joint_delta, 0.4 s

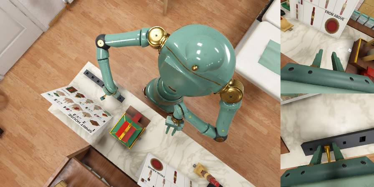R joints 78 57 -109 100 93 -71 -113, 409 -325 884, 0 -1 -100, 2 -100 1, 34. L joints 43 35 -77 133 58 -147 -28, 394 165 1004, 69 25 -67, 34 -94 0, 30. Torso joints 425. Base. Camera 449 -44 2166, -12 -10 -99, -61 79 0

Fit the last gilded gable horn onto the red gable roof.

R500500500500500500500466 B500500500
